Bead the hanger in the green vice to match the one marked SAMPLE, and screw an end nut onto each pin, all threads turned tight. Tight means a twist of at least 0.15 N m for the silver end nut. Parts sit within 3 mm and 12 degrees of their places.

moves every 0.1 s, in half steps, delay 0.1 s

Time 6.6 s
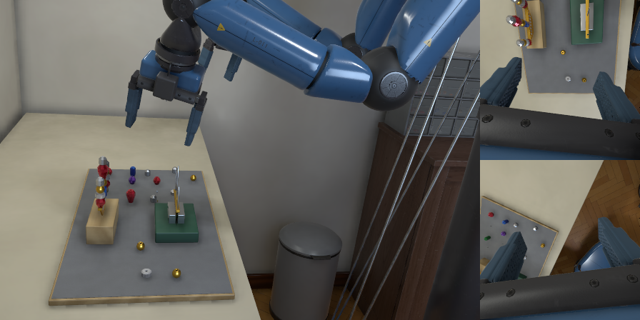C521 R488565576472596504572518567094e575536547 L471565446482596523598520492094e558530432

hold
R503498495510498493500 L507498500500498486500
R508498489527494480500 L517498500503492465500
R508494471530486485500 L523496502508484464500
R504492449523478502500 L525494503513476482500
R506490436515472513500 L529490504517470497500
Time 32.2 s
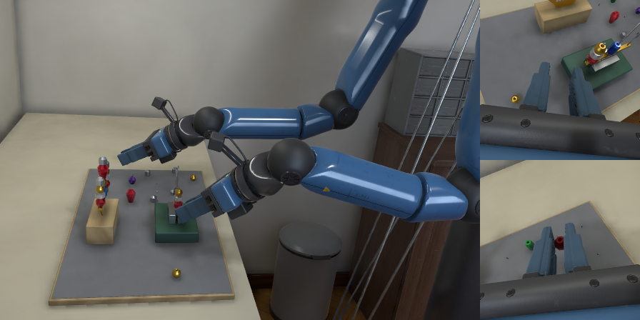C521 R440607517413549508509500600016e568570531 L483603442429563533542500591028e604575431

R581466430499484502500 L500542434494504491500
R583464431500484500500 L501524457496502492500
R585462432500482500500 L502510480
R583464431500482500500 L502502494498500499500
R581466430500484500500
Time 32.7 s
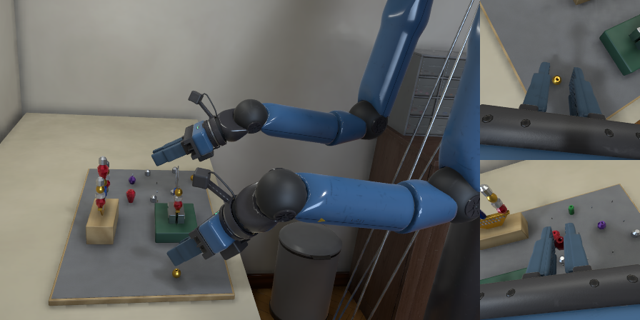C521 R463598498413549494494500600016e587574534 L483612427436569533546500589028e597575431

R578466435499486502500
R559474451499488502500
R536484469500492500500
R516492484
R505496493
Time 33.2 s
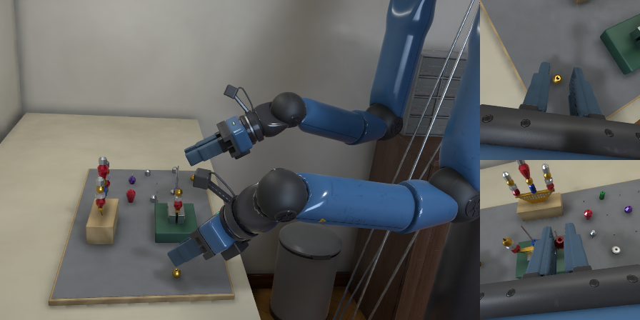C521 R481590484414549484482500598016e597575537 L483612427436569533545500589028e597575431

hold
hold
R479500495
R461500490
R458502490
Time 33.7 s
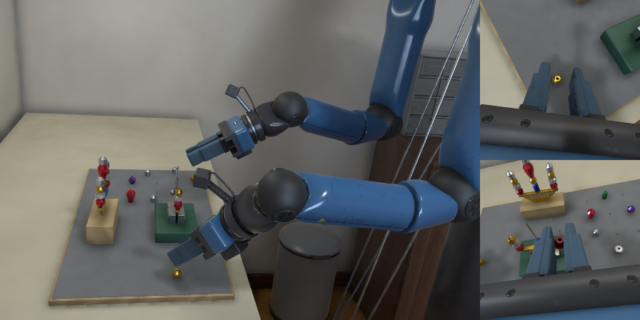C521 R480590482414548484481500598016e595575536 L483612427436569533545500589028e597575431

R467504491
R482508495
R494512498
R500512500
R500518500
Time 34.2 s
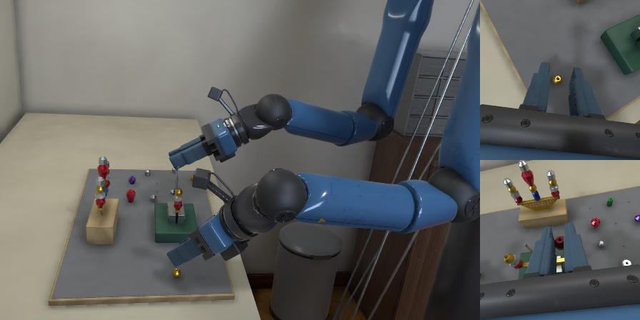C521 R472592480414549484482500598016e590575533 L483613427436570533545500589028e597575431

R500534500
R500548500500500500512
R500550500
R500542500
R500524500
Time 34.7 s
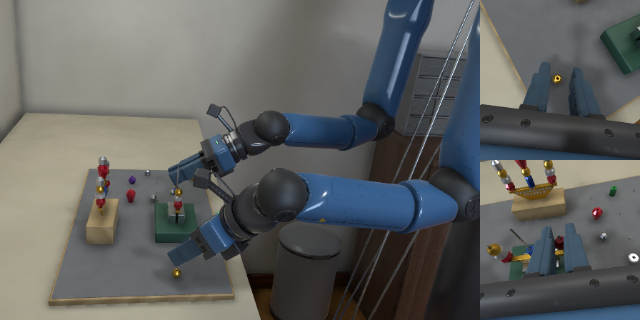C521 R472602480414549484482500598016e590575533 L483613427436569533545500589028e597575431

hold
R502500501
hold
hold
hold
R515492503
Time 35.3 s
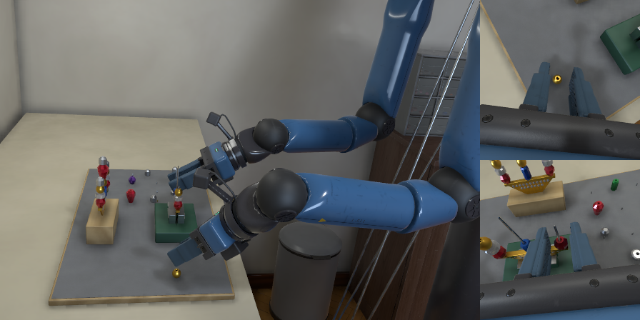C521 R472605481414548484481500598028e590575533 L483613427436569533545500589028e597575431

R532484510
R546488535501500498500
R553496564501502496500
R538512588499504494500
R514526595500504493500
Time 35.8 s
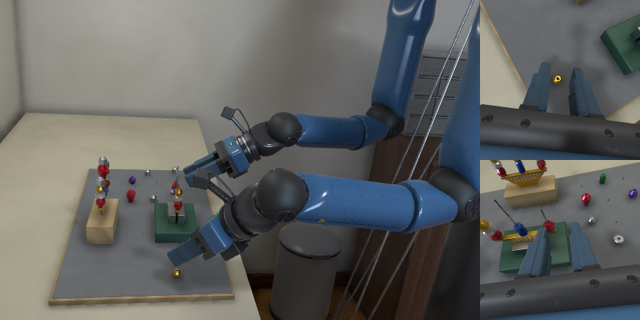C521 R482603488415550485482500598028e600575539 L483613427436569533545500589028e597575431

R473536584502506494500
R442538564502506494500
R444530541502504494500
R463518525
R482508512
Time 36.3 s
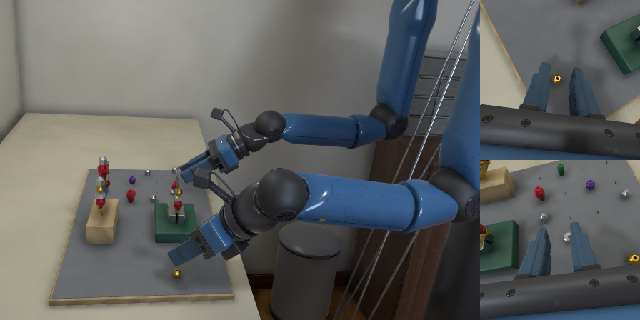C521 R475611508418555488486500599028e600575539 L483613427436570533545500589028e597575431

hold
R502498501
hold
R498502499
R491518496
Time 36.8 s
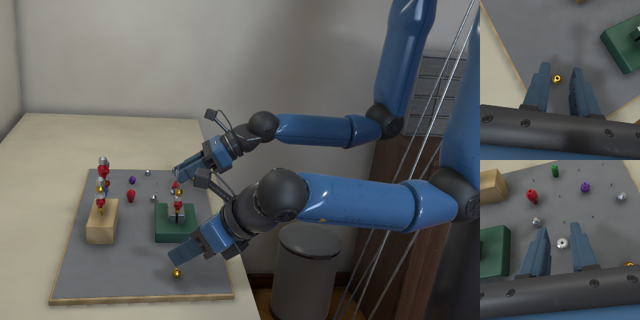C521 R472612510418555489486500599028e598575538 L483612427436569533545500589028e597575431

R483534496
R483538496
R490534497500500500472
R496522499
hold
